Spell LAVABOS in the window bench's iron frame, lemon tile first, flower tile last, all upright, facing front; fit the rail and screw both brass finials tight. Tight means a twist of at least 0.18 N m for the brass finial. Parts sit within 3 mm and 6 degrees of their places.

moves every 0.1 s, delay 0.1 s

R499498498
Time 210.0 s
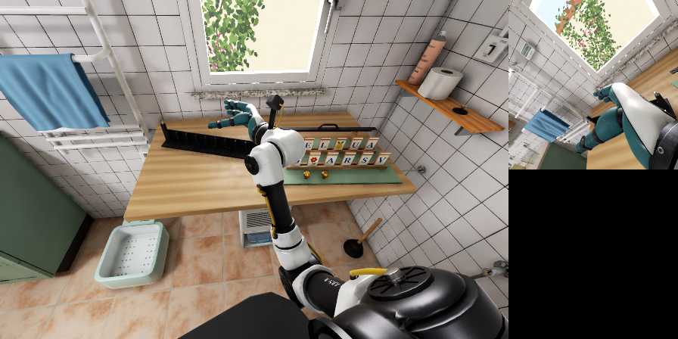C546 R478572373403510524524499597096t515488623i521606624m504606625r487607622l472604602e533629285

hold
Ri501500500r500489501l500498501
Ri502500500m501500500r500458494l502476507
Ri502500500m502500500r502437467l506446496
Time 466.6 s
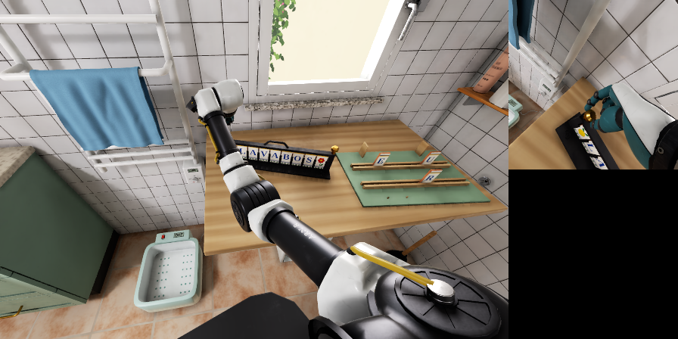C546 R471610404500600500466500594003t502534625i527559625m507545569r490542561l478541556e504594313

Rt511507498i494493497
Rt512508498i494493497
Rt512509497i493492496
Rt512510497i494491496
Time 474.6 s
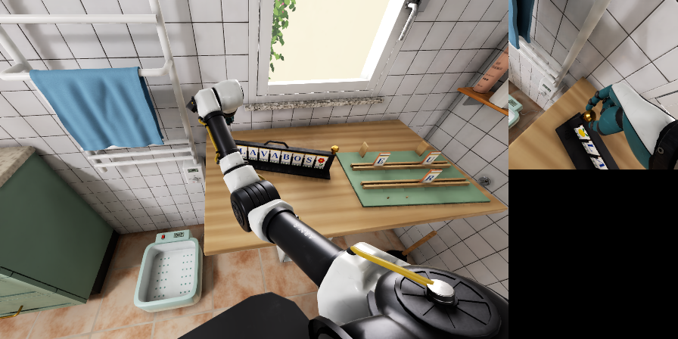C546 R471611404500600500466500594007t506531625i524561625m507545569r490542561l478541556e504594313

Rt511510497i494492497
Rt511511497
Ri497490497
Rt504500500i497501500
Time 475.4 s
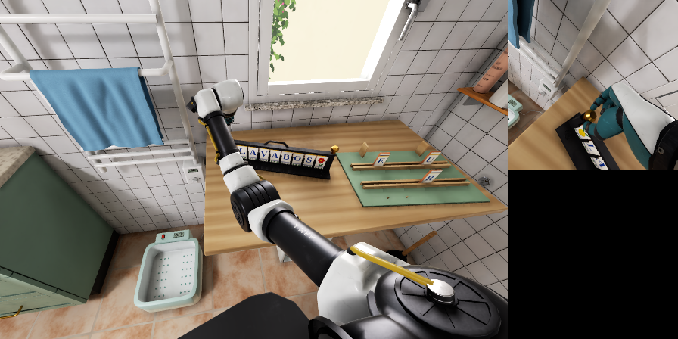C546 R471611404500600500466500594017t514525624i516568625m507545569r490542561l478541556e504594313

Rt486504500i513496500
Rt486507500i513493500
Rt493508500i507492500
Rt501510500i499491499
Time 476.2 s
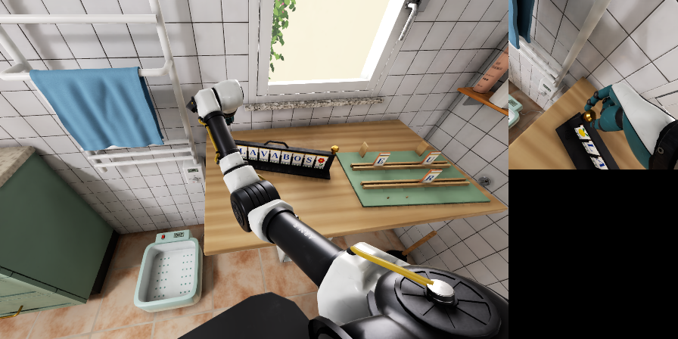C546 R471611404500600500466500594002t502535625i528558625m507545569r490542561l478541556e504594313

Rt511506499i495493497
Rt511507498i494493497
Rt512508497i494493496
Rt512509497i494492496
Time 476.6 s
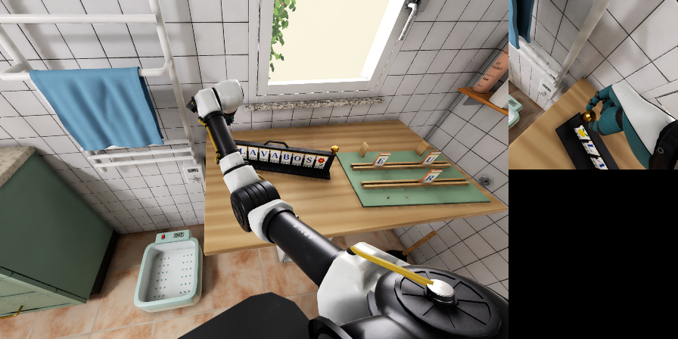C546 R471611404500600500466500594008t506530625i523562625m507545569r490542561l478541556e504594313

Rt512511497i495491497
Ri495490497
hold
Rt503499500i498502500
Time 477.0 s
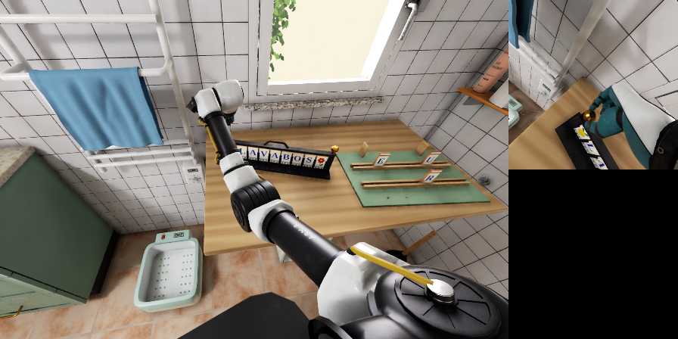C546 R471611404500600500466500594011t514529625i515564625m507545569r490542561l478541556e504594313

Rt501496499i500505500
Rt500496499i501505500
Rt494498500i506502500
Rt488502500i511498500
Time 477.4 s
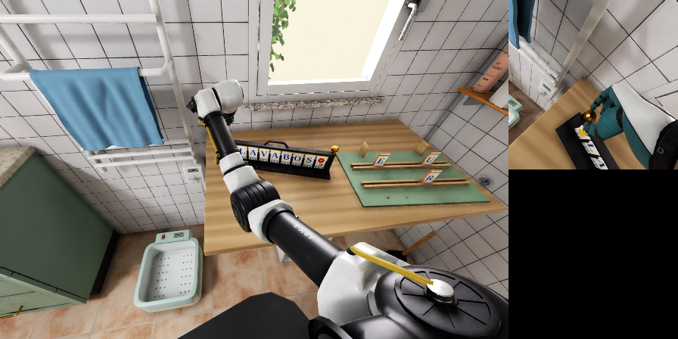C546 R471611404500600500466500594017t513525625i517569625m507545569r490542561l478541556e504594313

Rt486506500i514494500
Rt490508500i510492500
Rt498509500i503492499
Rt505511499i496490498
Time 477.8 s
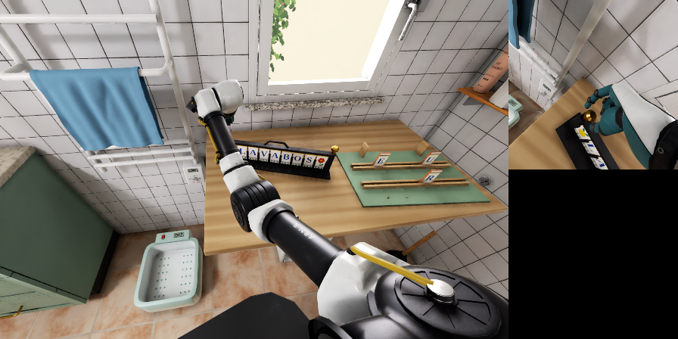C546 R471611404500600500466500594006t499532625i531561625m507545569r490542561l478541556e504594313

Rt509512499i494489497
Rt510507500i495492498
Rt510506499
Rt510506499i495493497
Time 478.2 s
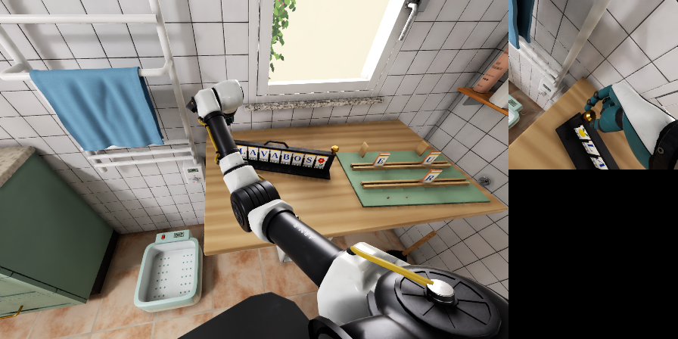C546 R471611404500600500466500594003t503534625i528559625m507545569r490542561l478541556e504594313

Rt510507498i494493497
Rt511508498i494493497
Rt511509497i493492496
Rt511510497i494492496
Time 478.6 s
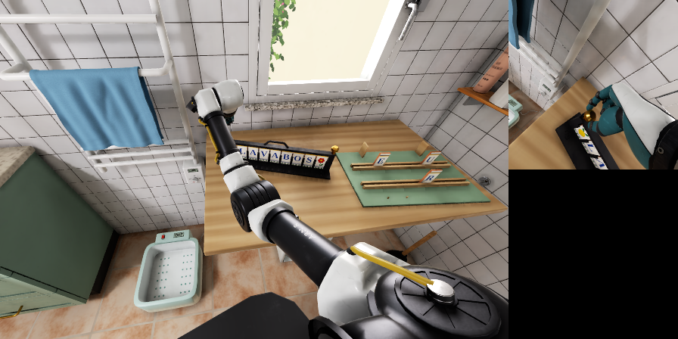C546 R471611404500600500466500594008t507530625i522562625m507545569r490542561l478541556e504594313

Rt511511497i495491497
hold
Rt504500499i498501500
Rt502497500i499504500
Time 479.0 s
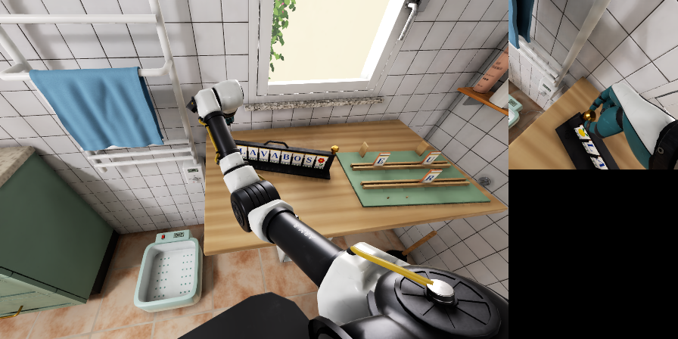C546 R471611404500600500466500594012t514528625i516565625m507545569r490542561l478541556e504594313

Rt501496500i500505500
Rt496497500i503503500
Rt490500500i509500500
Rt485505500i513495500
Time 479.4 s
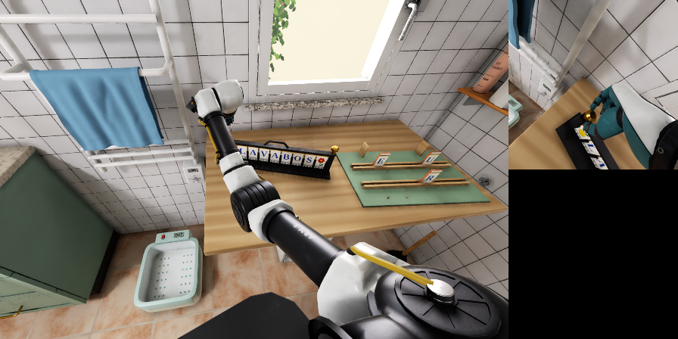C546 R471611404500600500466500594017t511525625i520569625m507545569r490542561l478541556e504594313

Rt487508500i513493500
Rt495509499i506492499
Rt503510499i498491498
Rt509511499i494489497
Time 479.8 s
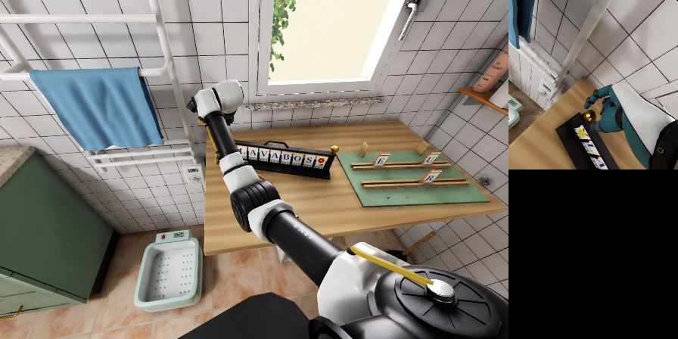C546 R471611404500600500466500594003t500534625i530559625m507545569r490542561l478541556e504594313

Rt510507500i494491498
Ri495493498
Rt510506499
Rt510507498i495493497
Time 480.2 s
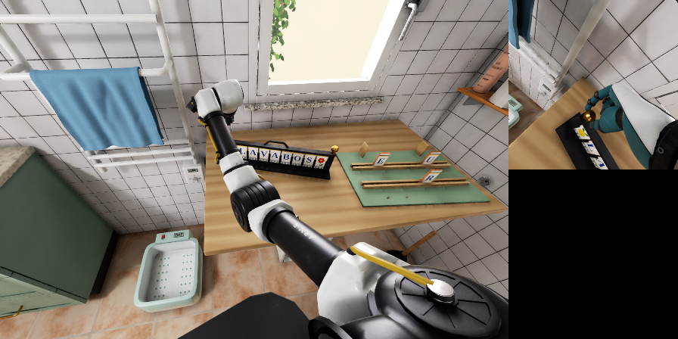C546 R471611404500600500466500594004t503533625i527559625m507545569r490542561l478541556e504594313

Rt511507498i494493497
Rt512508498i494493497
Rt512509497i494492496
Rt512511497i495491497
